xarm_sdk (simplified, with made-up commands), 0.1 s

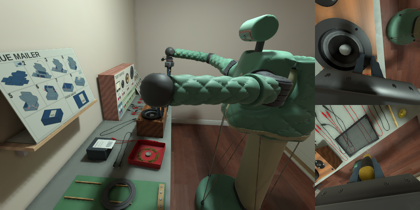R 590 -532 1138, 0 1 -100, -33 -94 -1, 29. L 606 -3 955, 0 0 -100, -93 37 0, 19. Base. Camera 496 952 1443, 13 -91 -40, -99 -14 1
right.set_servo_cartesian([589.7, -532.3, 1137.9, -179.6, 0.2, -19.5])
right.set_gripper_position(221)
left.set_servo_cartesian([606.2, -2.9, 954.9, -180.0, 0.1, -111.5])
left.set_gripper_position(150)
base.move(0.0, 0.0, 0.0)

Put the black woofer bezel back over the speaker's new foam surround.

right.set_servo_cartesian([589.7, -532.2, 1138.1, -179.6, 0.2, -19.5])
right.set_gripper_position(147)
left.set_servo_cartesian([606.4, -3.5, 951.5, -179.8, 0.1, -111.4])
left.set_gripper_position(0)
base.move(0.0, -0.1, 0.0)
